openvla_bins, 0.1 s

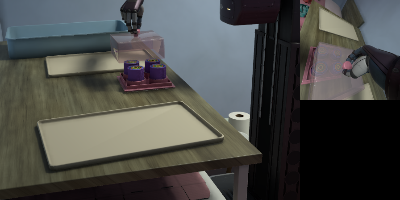R -48 -236 1526, 2 94 35, -39 33 -86, 22, tips 13 20 104, 20 55 105, 6 55 105, -8 36 47, -18 35 42. Base. Camera 475, -2 -94 -34

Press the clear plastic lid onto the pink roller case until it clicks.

133 133 118 128 130 129 24 128 128 128 128 128 128 128 128 128 128 128 128 128 128 128 128 128 128
